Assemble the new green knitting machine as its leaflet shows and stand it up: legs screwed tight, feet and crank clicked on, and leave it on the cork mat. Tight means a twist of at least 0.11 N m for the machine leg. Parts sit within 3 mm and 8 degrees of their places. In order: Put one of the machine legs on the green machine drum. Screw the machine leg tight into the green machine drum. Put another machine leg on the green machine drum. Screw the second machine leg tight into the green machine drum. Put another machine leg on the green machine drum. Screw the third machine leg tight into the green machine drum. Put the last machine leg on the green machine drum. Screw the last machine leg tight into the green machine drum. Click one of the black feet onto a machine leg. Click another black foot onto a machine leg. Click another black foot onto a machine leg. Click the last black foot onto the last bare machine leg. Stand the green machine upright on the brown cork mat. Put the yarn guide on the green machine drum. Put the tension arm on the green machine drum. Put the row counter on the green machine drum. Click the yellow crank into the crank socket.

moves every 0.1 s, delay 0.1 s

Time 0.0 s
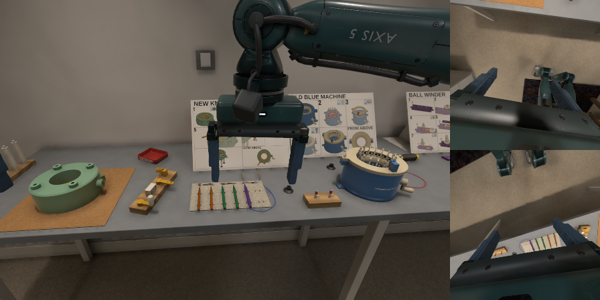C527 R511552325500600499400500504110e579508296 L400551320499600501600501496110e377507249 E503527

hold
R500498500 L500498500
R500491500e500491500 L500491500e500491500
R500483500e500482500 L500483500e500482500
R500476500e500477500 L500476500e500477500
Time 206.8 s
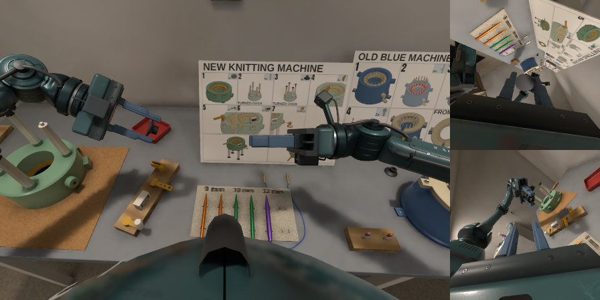C549 R511576322400500499499571571030e621561274 L461577334583556501537443573035e373546271 E500549

L442503514499499523500
L441503514499500523500e501486504
L442502514499500523500e502486506
L441501515499499524500
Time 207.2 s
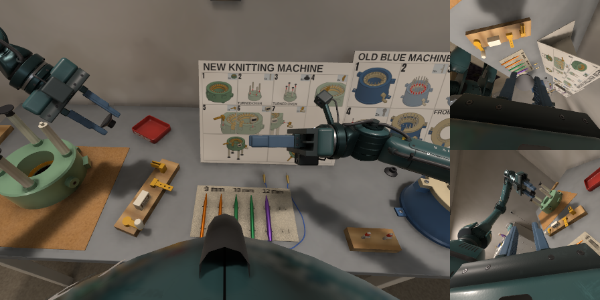C549 R511576322400500499499571571030e621561274 L436578339560580501552459575035e373541270 E500549

L441501515499499524500
L440501515499500524500
L440500514500500524500
L441500514500499524500
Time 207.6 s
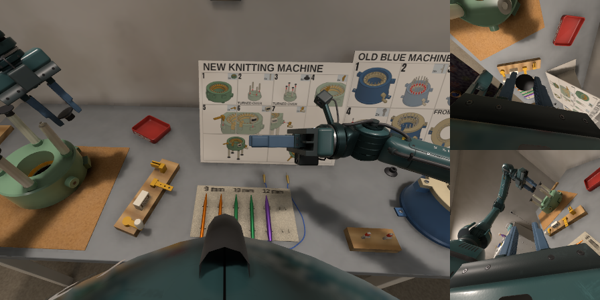C549 R511576322400500499499571571030e621561274 L410579345531595500561480577035e374537273 E500549

L448505512500499521500
L464514509500500514500
L481517505500501508500
L493510503500501504500
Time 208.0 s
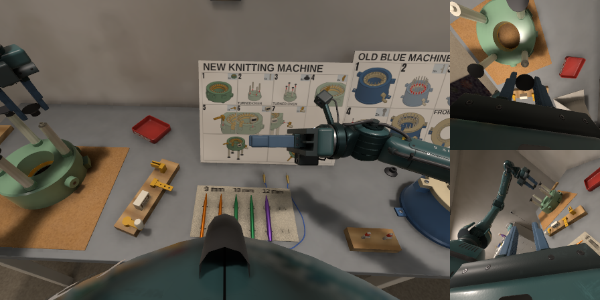C549 R511576322400500499499571571030e621561274 L389581349503600500562498578035e376535276 E500549

hold
hold
hold
L500503501499500498500
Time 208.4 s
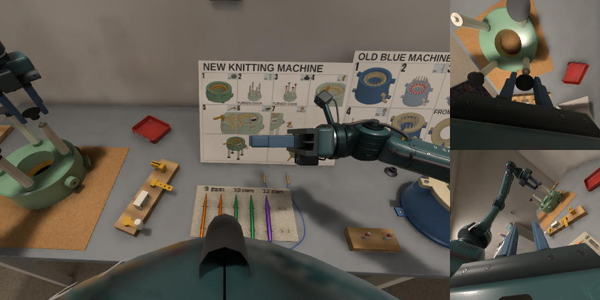C549 R511576322400500499499571571030e621561274 L387583350500600500563500578035e376536276 E500549

L500505501498500497500
L500506502497500497500
L500506502497500497500
L500506501
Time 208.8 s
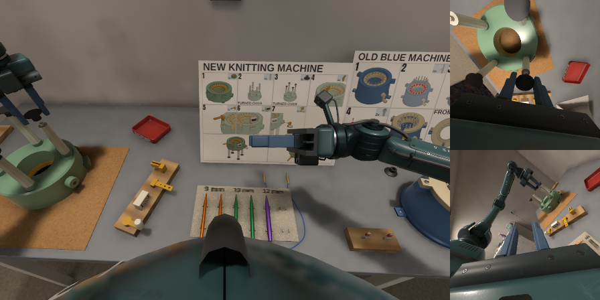C549 R511576322400500499499571571030e621561274 L387585350503600498563500578035e377536278 E500549

L500505501499500499500
L500505500
L500505500
hold
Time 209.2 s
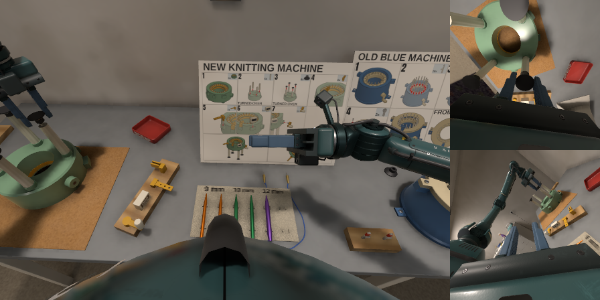C549 R511576322400500499499571571030e621561274 L387587351505600495563500578035e378537279 E500549

hold
hold
hold
L500502500
L500503500
hold
L500504500
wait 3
L500504499
hold
L499504500
hold
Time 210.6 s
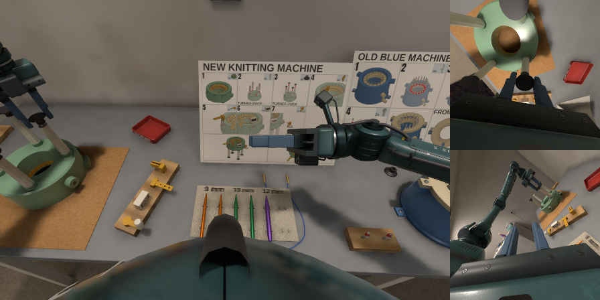C549 R511576322400500499499571571030e621561275 L387588351505600496563500578035e377537279 E500549

L499504501
hold
L500505501
L501505501
L501504501
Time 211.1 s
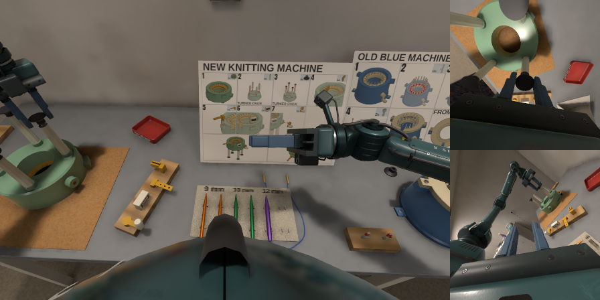C549 R511576322400500499499571571030e621562275 L387588351505600496563500578035e378538279 E500549

L501504501500500499500
L502504500
hold
L502504499
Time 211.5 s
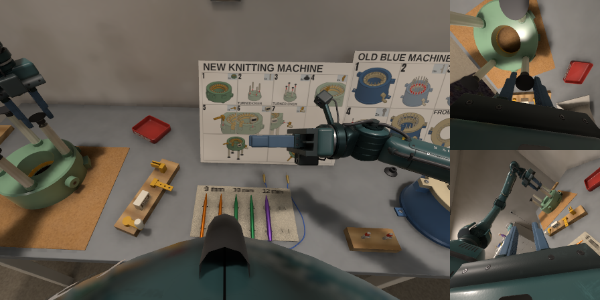C549 R511576322400500499499571571030e621561275 L387588351505600496563500578035e378538279 E500549

hold
L501504498
L500504498
L499504498
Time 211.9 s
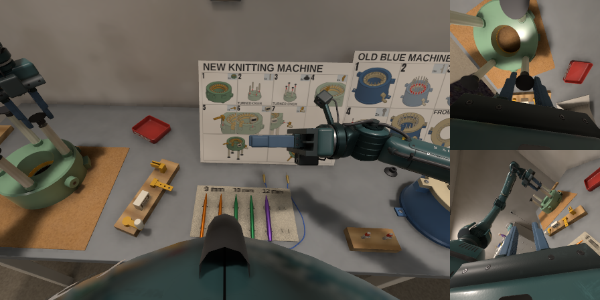C549 R511576322400500499499571571030e621561274 L387588351506600496563499578035e377538279 E500549

L498504499
L497504499
hold
L496504499
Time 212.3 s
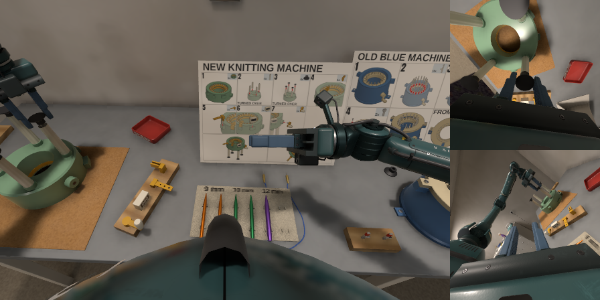C549 R511576322400500499499571571030e621561275 L387588351506600496563499578035e377538279 E500549

L495505500
L495505501
L497504502
hold
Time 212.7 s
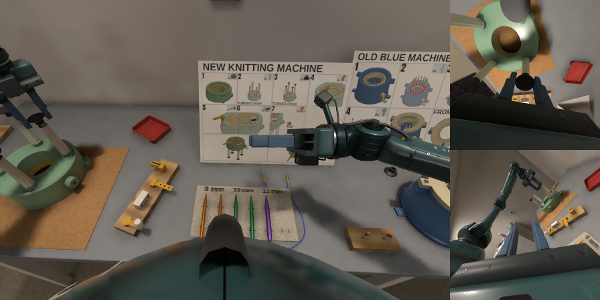C549 R511576322400500499499571571030e621561275 L386588351506600496563499578035e377538279 E500549

L500503500
hold
L499504499
L499502500
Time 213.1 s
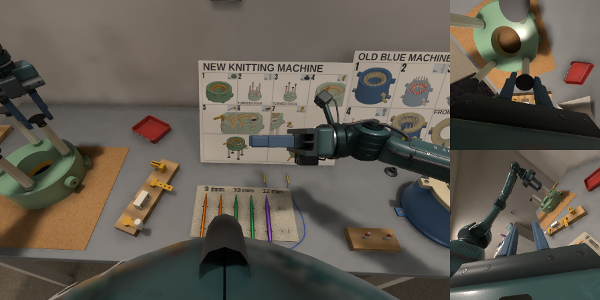C549 R511576322400500499499571571030e621561274 L386589351506600496563500578035e378538279 E500549

L499502500
L500504500
L500506500
L500507500
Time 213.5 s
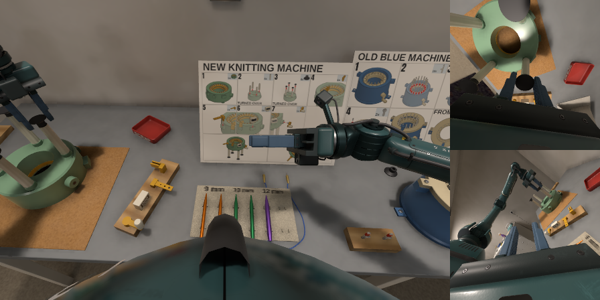C549 R511576322400500499499571571030e621561275 L386589351506600496563499578035e377538279 E500549

L500508500
L500509500
L500510500
L500512500
L499512499
L499514499
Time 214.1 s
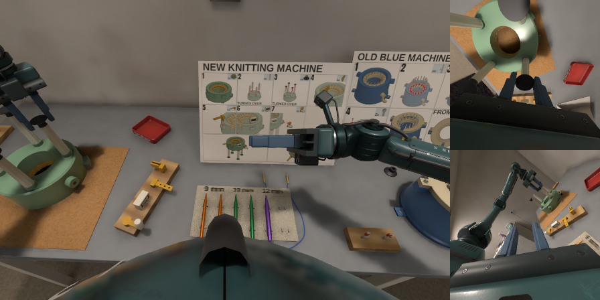C549 R511576322400500499499571571030e621562275 L386590352506600497563499578035e377538279 E500549

hold
L499515500
L499502501500500500500
hold
hold
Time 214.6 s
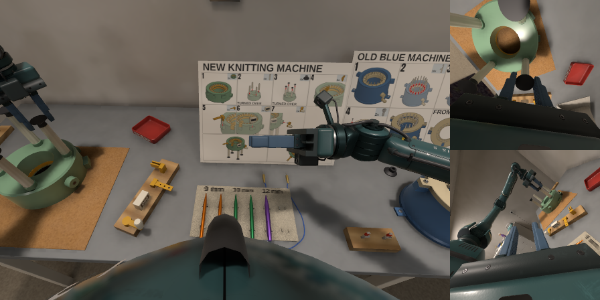C549 R511577322400500499499571571030e621561274 L386590351506600497563499578035e377538279 E500549

hold
hold
R514509505486498491500
R530517509471497482503 L499502500499500499516
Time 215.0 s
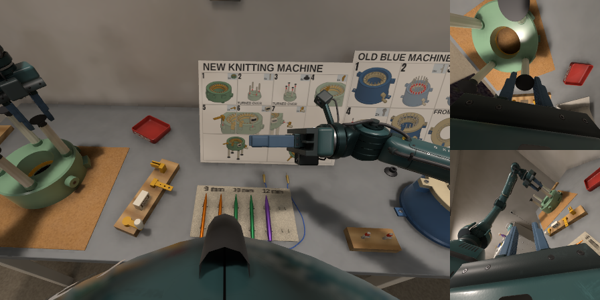C549 R512577322400501498500572569030e621561274 L386590351505600497563499578035e377538279 E500549

R538519512466499478500
R537520511466501477500 L499502501500500500500
R537519511466504476500
R539519511466506475500 L501500500
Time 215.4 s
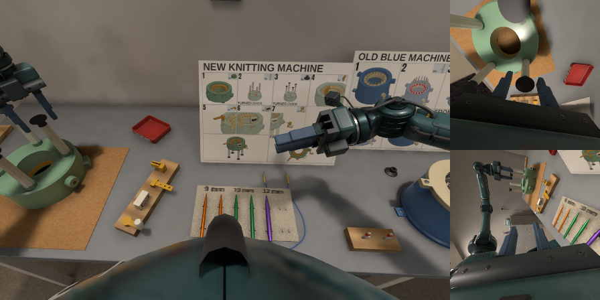C549 R527585327405530490527592528033e624550275 L386590351506600497563499578051e378539279 E500549

R539519511469509475500
R539519511470511474500
R539519511471513474500
R538518511473515473503e493483513 L500497500
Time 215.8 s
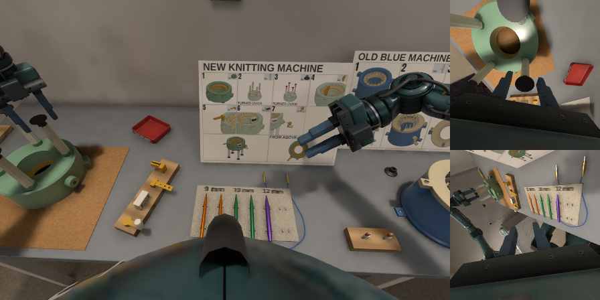C549 R546594332422560481563574476033e623541279 L386590351506600497563499578051e378539279 E500549

R539518511475517472500e492482513 L500485500e499497500
R540518511477519472500e491483513 L500470500e502491501
R540518511479521471500 L500461500
R540517512481522471500 L500458501
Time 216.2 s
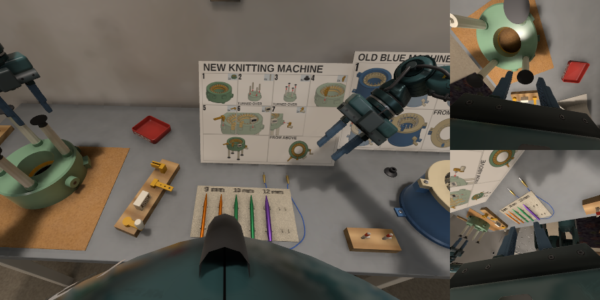C549 R561601336442578476573536442036e620536283 L386582351506600497563499578051e378537279 E500549

R540517512484523471500 L500474501
R541517512486525470500 L500490500
R540516511489526470500
R541515512491527469503e488499512 L500501500
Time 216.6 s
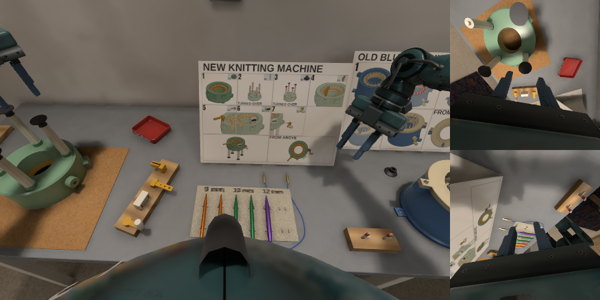C549 R579608341470591472553491416036e615531289 L386573351506600497563499578051e379533280 E500549

R541515512494527469500e489506512
R541515512497527470500e489507512
R541515513500527469500e489510511
R542515512502527469500
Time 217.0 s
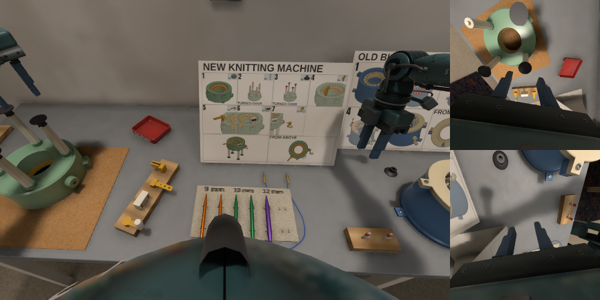C549 R596613347501596471507471405039e610532294 L386573351506600497563499578051e379533280 E500549

R542515513505527470500e488513511
R542515512508526471500e489514510
R538518509509523473500e489516509 Le500501501
R533520506509518478500e491519507
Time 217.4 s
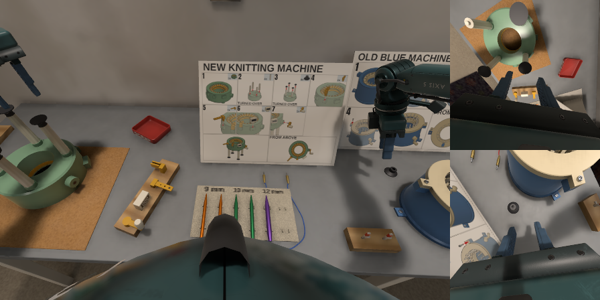C549 R614620352531591472460486409039e605537299 L386573351506600497563499578051e379533280 E500549

R525524500506510487500e497520501
R517525495503504495500
R509517495
R503507498
